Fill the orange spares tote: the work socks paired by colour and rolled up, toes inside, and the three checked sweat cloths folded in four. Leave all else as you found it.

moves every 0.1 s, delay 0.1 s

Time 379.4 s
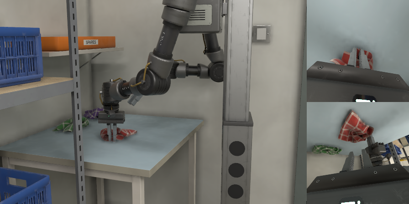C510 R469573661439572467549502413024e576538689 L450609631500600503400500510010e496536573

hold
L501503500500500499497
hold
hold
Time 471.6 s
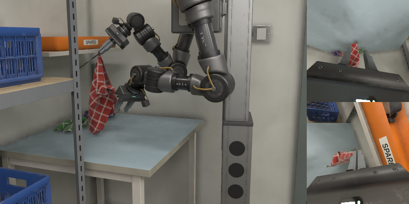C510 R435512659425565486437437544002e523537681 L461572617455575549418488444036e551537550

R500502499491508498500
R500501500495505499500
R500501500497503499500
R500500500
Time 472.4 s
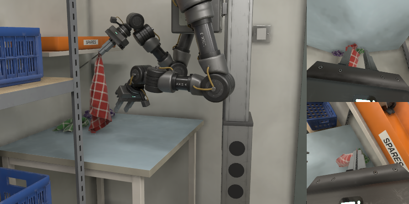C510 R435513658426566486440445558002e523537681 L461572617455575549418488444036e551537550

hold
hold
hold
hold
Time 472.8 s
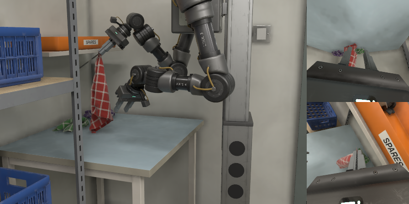C510 R435513658426566486440445558002e523537681 L461572617455575549418488444036e551537550

hold
hold
hold
hold
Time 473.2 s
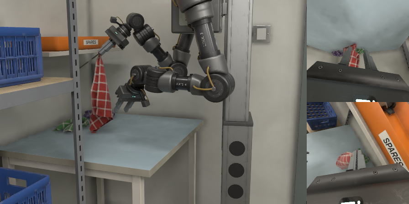C510 R435513658426566486440445558002e523537681 L461572617455575549418488444036e551537550

hold
hold
hold
hold
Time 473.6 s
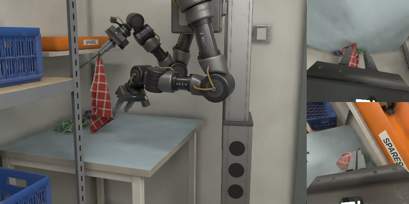C510 R435513658426566486440445558002e523537681 L461572617455575549418488444036e551537550

hold
hold
hold
hold
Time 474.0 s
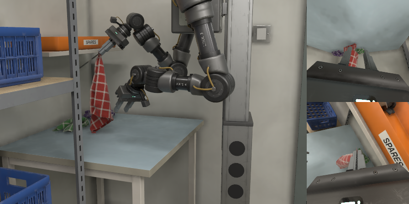C510 R435513658426566486440445558002e523537681 L461572617455575549418488444036e551537550

hold
hold
hold
hold
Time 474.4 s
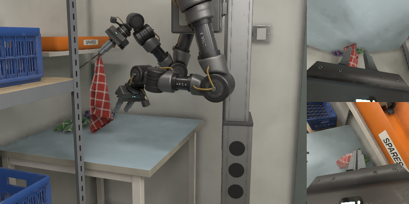C510 R435513658426566486440445558002e523537681 L461572617455575549418488444036e551537550

hold
hold
hold
hold
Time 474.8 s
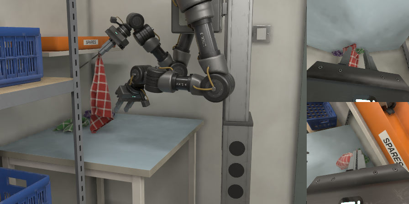C510 R435513658426566486440445558002e523537681 L461572617455575549418488444036e551537550

hold
hold
hold
hold
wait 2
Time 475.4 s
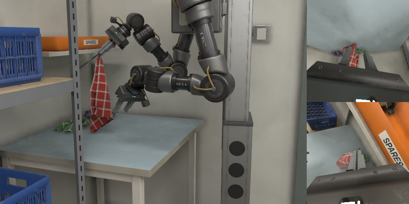C510 R435513658426566486440445558002e523537681 L461572617455575549418488444036e551537550

hold
hold
hold
hold
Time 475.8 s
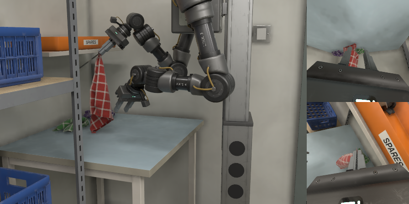C510 R435513658426566486440445558002e523537681 L461572617455575549418488444036e551537550

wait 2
R500499500502498501500
R501498500506495502500
R501497500510491503500
R502496500513488504500
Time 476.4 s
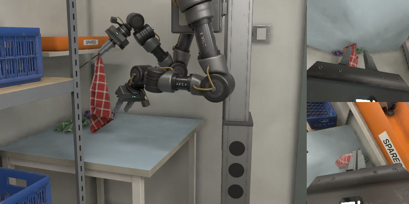C510 R435513658425565486439442554002e523537681 L461572617455575549418488444036e551537550

R502495500514487504500
R502495500515487504500
R502495500515487504500
R502496500515487504500
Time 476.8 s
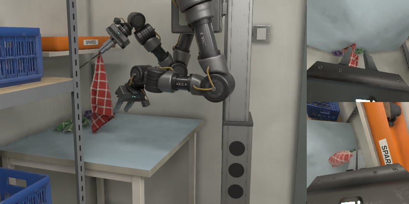C510 R436511659424564486435430529002e523537682 L461572617455575549418488444036e551537550

R501497500515487504500
R501497500515487504500
R501498500515487504500
R501499500515487503500
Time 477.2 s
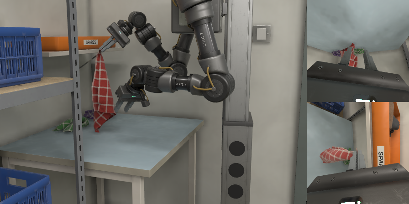C510 R437510659423563485437423502002e523537683 L461572617455575549418488444036e551537550

R501499501515488503500
R501499501515488503500
R501499501515487504500
R501499500515487504500
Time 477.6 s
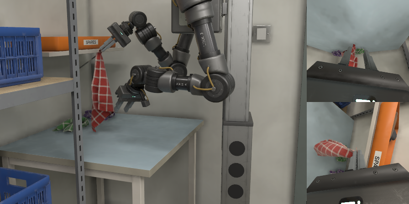C510 R437509659423562485442422476002e523537684 L461572617455575549418488444036e551537550

R501499500515487504500
R500499500516487503500
R500499500515487503500
R500499501515487503500
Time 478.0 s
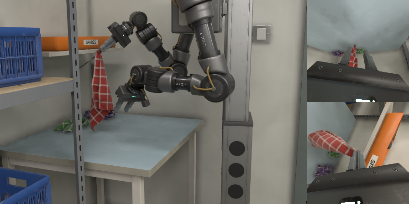C510 R437509659423562484452428450002e523537685 L461572617455575549418488444036e551537550

R501499501515488503500
R501500500516488503500
R500500500516488504500
R500500500516487503500
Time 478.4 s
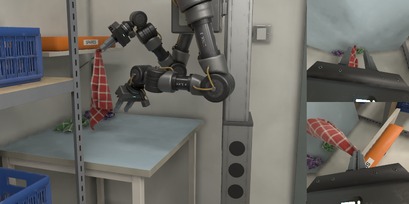C510 R437509659423562484465439429002e522537688 L461572617455575549418488444036e551537550

R500499500515487503500
R500499500516487503500
R500500500515488503500
R500500500516488503500
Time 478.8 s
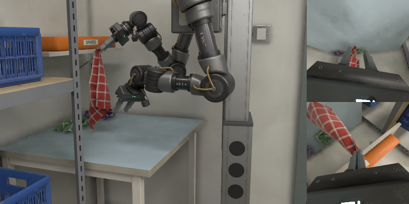C510 R437509659423562484482454413002e521537689 L461572617455575549418488444036e551537550

R500500500515487503500
R500500500515488503500
R500500500512490503500
R500500500510493502500
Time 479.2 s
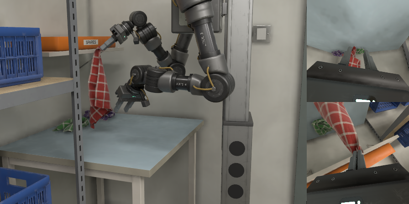C510 R437509659423562484498473404002e521536691 L461572617455575549418488444036e551537550

R500500500506495502500
R500500500504497501500
hold
hold
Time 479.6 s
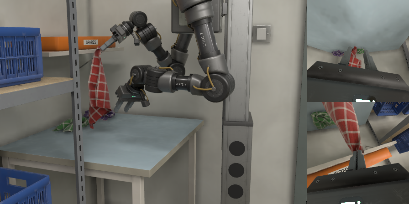C510 R437509659423562484505481402002e521536692 L461572617455575549418488444036e551537550

hold
hold
hold
hold
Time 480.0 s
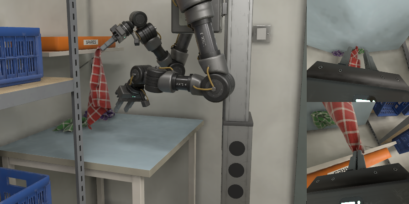C510 R437509659423562484505481402002e521536692 L461572617455575549418488444036e551537550

hold
hold
hold
hold
hold
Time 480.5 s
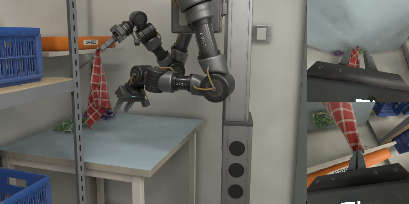C510 R437509659423562484505481402002e521536692 L461572617455575549418488444036e551537550

hold
hold
hold
hold
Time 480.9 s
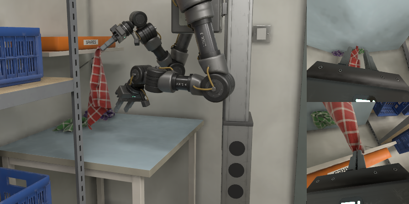C510 R437509659423562484505481402002e521536692 L461572617455575549418488444036e551537550

hold
hold
hold
hold
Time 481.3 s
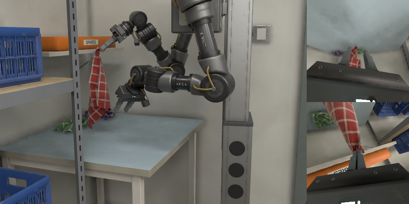C510 R437509659423562484505481402002e521536692 L461572617455575549418488444036e551537550

hold
hold
hold
hold
hold
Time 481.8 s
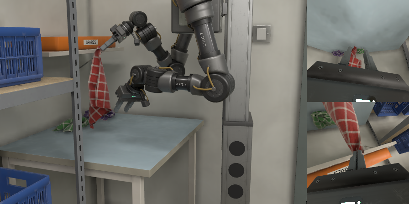C510 R437509659423562484505481402002e521536692 L461572617455575549418488444036e551537550

hold
hold
hold
hold
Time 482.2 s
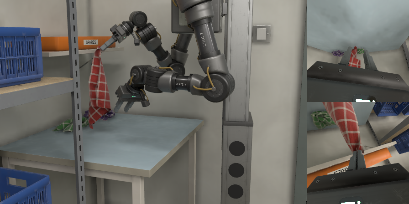C510 R437509659423562484505481402002e521536692 L461572617455575549418488444036e551537550

hold
hold
hold
hold
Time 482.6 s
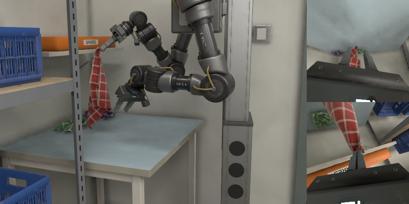C510 R437509659423562484505481402002e521536692 L461572617455575549418488444036e551537550

hold
hold
hold
hold
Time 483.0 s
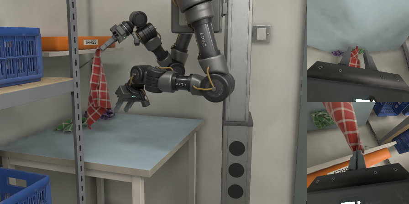C510 R437509659423562484505481402002e521536692 L461572617455575549418488444036e551537550

R501500500503498501500 L498499500501501500500
R501500501506495501500 L497498501502503500500e491502494
R501500501509492502500 L494497501503504501500e484503490
R502500501512490502500 L494497501503505501500
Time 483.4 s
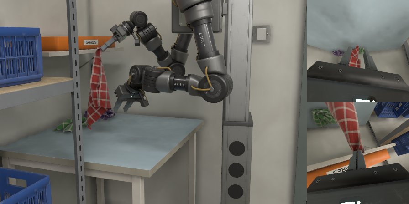C510 R437509659423562484509486401002e521536692 L460571617456574551417488446036e549537549

R502500501514489503500 L492496501503506501500
R502499501514489503500 L493495501503506501500
R502500501514489503500 L493495501504507501500
R502500501514489503500 L493496501504507501500
